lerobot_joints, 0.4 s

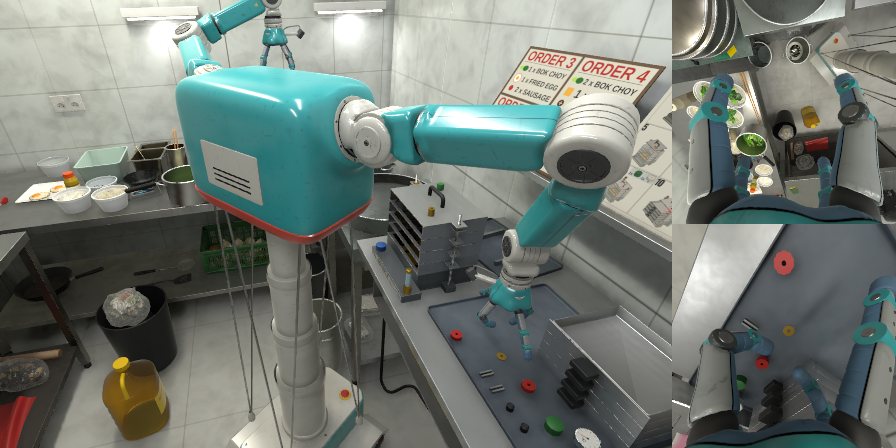R joints -3 104 -60 120 64 -30 79, 153 -531 107, 0 1 -100, 75 -67 0, 32, tips 0 -23 112, 96 0 109, 0 23 111, -96 0 108. L joints 84 88 -53 99 -71 112 -54, 396 415 536, 0 0 -100, 0 -100 0, 126, tips 0 73 123, 73 0 123, 0 -73 123, -73 0 123. Torso joints 660. Base. Camera -541 -649 746, 65 56 -52, 65 -76 -2
{"right_j1.pos": -3.0, "right_j2.pos": 103.8, "right_j3.pos": -59.7, "right_j4.pos": 120.2, "right_j5.pos": 63.6, "right_j6.pos": -29.8, "right_j7.pos": 78.6, "right_grip.pos": 25, "right_thumb_x.pos": 0.0, "right_thumb_y.pos": -22.8, "right_thumb_z.pos": 111.5, "right_index_x.pos": 96.0, "right_index_y.pos": 0.0, "right_index_z.pos": 108.7, "right_middle_x.pos": 0.0, "right_middle_y.pos": 22.5, "right_middle_z.pos": 110.9, "right_ring_x.pos": -95.8, "right_ring_y.pos": 0.0, "right_ring_z.pos": 108.4, "left_j1.pos": 84.0, "left_j2.pos": 87.8, "left_j3.pos": -52.9, "left_j4.pos": 99.4, "left_j5.pos": -70.5, "left_j6.pos": 111.8, "left_j7.pos": -53.7, "left_grip.pos": 100, "left_thumb_x.pos": 0.0, "left_thumb_y.pos": 72.7, "left_thumb_z.pos": 123.1, "left_index_x.pos": 72.8, "left_index_y.pos": 0.0, "left_index_z.pos": 123.1, "left_middle_x.pos": 0.0, "left_middle_y.pos": -72.8, "left_middle_z.pos": 123.1, "left_ring_x.pos": -72.8, "left_ring_y.pos": 0.0, "left_ring_z.pos": 123.1, "t1.pos": 659.5, "forward.pos": 0.0, "left.pos": 0.0, "turn_left.pos": 0.0}

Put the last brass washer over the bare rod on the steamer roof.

{"right_j1.pos": 0.4, "right_j2.pos": 95.1, "right_j3.pos": -63.1, "right_j4.pos": 110.3, "right_j5.pos": 64.7, "right_j6.pos": -30.2, "right_j7.pos": 45.3, "right_grip.pos": 26, "right_thumb_x.pos": 0.0, "right_thumb_y.pos": -23.2, "right_thumb_z.pos": 111.6, "right_index_x.pos": 96.6, "right_index_y.pos": 0.0, "right_index_z.pos": 108.8, "right_middle_x.pos": 0.0, "right_middle_y.pos": 23.5, "right_middle_z.pos": 110.9, "right_ring_x.pos": -96.5, "right_ring_y.pos": 0.0, "right_ring_z.pos": 107.9, "left_j1.pos": 84.0, "left_j2.pos": 87.8, "left_j3.pos": -52.9, "left_j4.pos": 99.4, "left_j5.pos": -70.5, "left_j6.pos": 111.8, "left_j7.pos": -53.7, "left_grip.pos": 100, "left_thumb_x.pos": 0.0, "left_thumb_y.pos": 72.7, "left_thumb_z.pos": 123.1, "left_index_x.pos": 72.8, "left_index_y.pos": 0.0, "left_index_z.pos": 123.1, "left_middle_x.pos": 0.0, "left_middle_y.pos": -72.8, "left_middle_z.pos": 123.1, "left_ring_x.pos": -72.8, "left_ring_y.pos": 0.0, "left_ring_z.pos": 123.1, "t1.pos": 659.6, "forward.pos": 0.0, "left.pos": -0.1, "turn_left.pos": 0.0}
